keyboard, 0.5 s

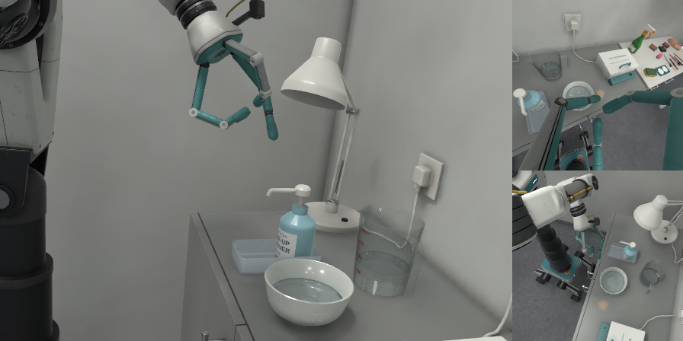R 42 181 785, 60 74 -31, -54 9 -84, 8, tips 0 0 200, 13 8 146, -14 8 146. Camera 498, 3 30 95, 99 -11 0

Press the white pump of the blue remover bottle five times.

> d32 f47 w82 i8 q17 j1
